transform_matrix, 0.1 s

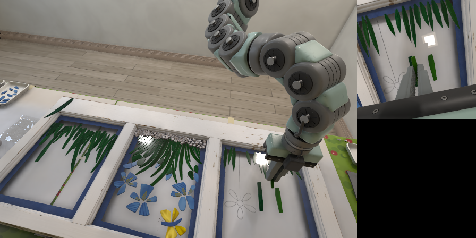R 576 219 96, -2 0 -100, -1 100 0, 8. Base. Camera 920 3 598, -70 -12 -70, -20 98 3
matrix: -1.000 -0.007 -0.018 0.576 -0.007 1.000 0.000 0.219 0.018 0.000 -1.000 0.096; gripper: 0.008
base: 0.000 0.000 0.000

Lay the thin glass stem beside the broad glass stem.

matrix: -1.000 -0.013 -0.001 0.592 -0.013 1.000 0.002 0.270 0.001 0.002 -1.000 0.081; gripper: 0.000
